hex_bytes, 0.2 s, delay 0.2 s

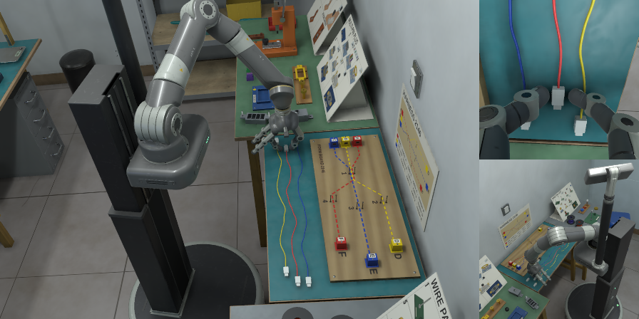R 41 1306 1447, 1 100 0, -100 1 1, 24, tips 0 -25 176, 30 125 157, 0 22 178, -30 125 157. Base. Camera 2130, -7 68 73, 99 11 0

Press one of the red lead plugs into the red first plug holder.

800800800800800800FDE80081A8038008008008007DA801800800800800800800
